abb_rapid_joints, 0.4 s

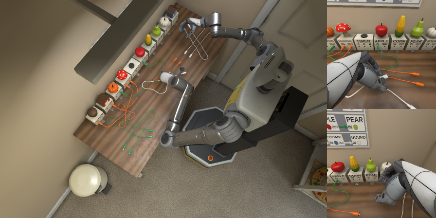R joints 14 47 -16 129 34 -73 76, 599 -272 173, 18 51 -84, 94 -34 0, 40, tips 14 23 134, 25 79 135, 6 79 135, -11 80 131. L joints 30 29 -59 121 11 -79 105, 542 -10 60, 1 -55 -84, -95 -25 16, 0, tips 18 -40 122, 19 -60 123, 7 -48 68, -11 -46 60. Torso joints 766. Base. Camera 274 631 1513, 11 -27 -96, -84 -54 6
T_ROB_R: MoveAbsJ [14.4,47.4,-16.3,129.2,33.5,-73.3,76.4], vmax, fine, tool0;
T_ROB_R: g_MoveTo 39.7;
T_ROB_R: Set_thumb [14.0,22.9,134.2];
T_ROB_R: Set_index [24.7,78.6,135.2];
T_ROB_R: Set_middle [6.5,78.9,135.2];
T_ROB_R: Set_ring [-11.3,79.6,131.4];
T_ROB_L: MoveAbsJ [30.5,28.9,-59.4,120.6,10.8,-78.8,105.1], vmax, fine, tool0;
T_ROB_L: g_MoveTo 0.0;
T_ROB_L: Set_thumb [17.9,-39.7,121.7];
T_ROB_L: Set_index [19.2,-60.2,122.5];
T_ROB_L: Set_middle [6.7,-48.3,67.8];
T_ROB_L: Set_ring [-10.8,-46.4,60.0];
Set_torso [765.6];
Set_base [0.0,0.0,0.0];

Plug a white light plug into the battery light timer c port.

T_ROB_R: g_MoveTo 39.5;
T_ROB_R: Set_thumb [13.9,23.2,134.2];
T_ROB_R: Set_index [24.7,78.7,135.2];
T_ROB_R: Set_middle [6.5,79.2,135.2];
T_ROB_R: Set_ring [-11.3,79.5,131.4];
T_ROB_L: MoveAbsJ [30.2,23.1,-55.0,114.9,6.2,-88.6,115.2], vmax, fine, tool0;
T_ROB_L: Set_thumb [20.4,-61.6,110.9];
T_ROB_L: Set_index [23.6,-41.5,110.9];
T_ROB_L: Set_middle [6.7,-47.5,68.4];
T_ROB_L: Set_ring [-10.7,-45.6,60.6];
